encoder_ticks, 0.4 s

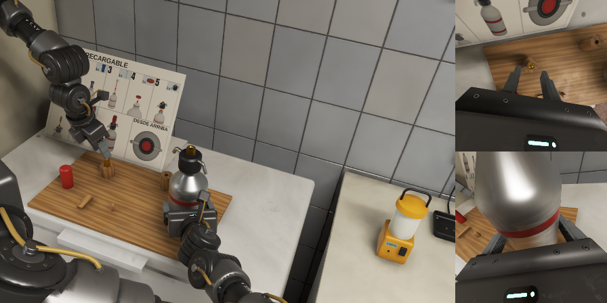R joints 59 36 -98 105 10 -18 -118, 562 -24 76, 56 77 -31, 81 -58 0, 96. L joints 106 38 -122 124 -62 -21 -8, 503 268 108, 34 0 -94, 1 -100 0, 40. Torso joints 775. Base. Camera -7 -607 842, 62 52 -58, 69 -72 10
2715,2463,933,3247,2161,1843,710,96,3256,2485,655,3459,1345,1805,1954,40,775,0,0,2048

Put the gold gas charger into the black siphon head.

2714,2463,933,3247,2162,1843,711,86,3197,2480,652,3400,1381,1775,1898,40,775,0,0,2048
